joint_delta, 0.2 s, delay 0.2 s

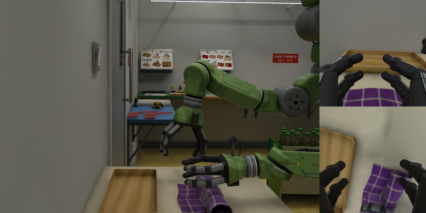R joints -6 -20 66 66 136 125 -54, 515 -147 98, 20 3 -98, -94 -28 -20, 98, tips 18 -57 147, 18 57 147, -18 57 147, -18 -57 147. L joints -48 -28 32 77 73 58 -7, 506 12 88, 100 4 -9, 4 -100 0, 34, tips 18 25 146, 18 -25 146, -18 -25 147, -18 25 146. Torso joints 725. Base. Camera 592 873 372, -1 -99 -12, -100 1 1

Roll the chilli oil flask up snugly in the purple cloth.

R515460479575503475635499t500500500i500500500m500500500r500500500 L374439499539459652476501t500500500i500499500m500500500r500500501 B500500500
